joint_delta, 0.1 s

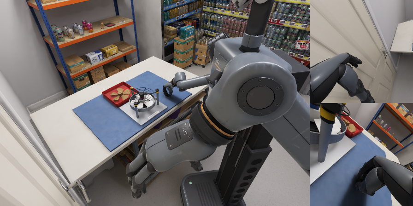R joints -41 21 11 105 -1 -43 54, 257 -545 34, 0 1 -100, 60 -80 -1, 17, tips 17 31 123, 25 63 125, 6 65 125, -13 41 61. L joints -5 88 50 121 94 -98 28, 429 416 615, 0 0 -100, -100 0 0, 96, tips 17 13 122, 29 -106 123, 6 -107 125, -18 -107 121. Torso joints 862. Base. Camera 459 601 946, -6 -76 -65, -99 12 -5

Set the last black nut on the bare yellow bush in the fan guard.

R477529498531527495496485t502513496i499493498m500493498r500501497 L499498501502499500500500 T501 B500500500
